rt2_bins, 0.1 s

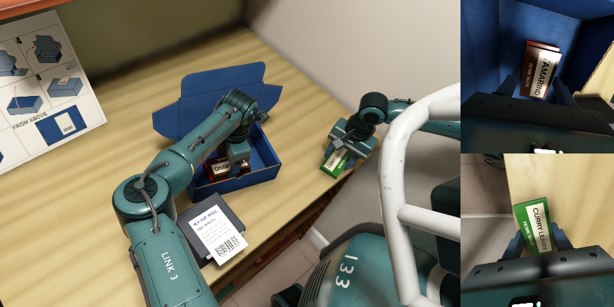R 381 -356 17, 1 0 -100, 93 37 1, 54. L 495 -54 40, 0 0 -100, -99 15 0, 66. Base. Camera 113 270 758, 45 -39 -80, -50 -85 13

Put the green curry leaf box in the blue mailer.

0 128 129 142 128 128 125 134 129 131 145 128 128 128 107 128 128 128
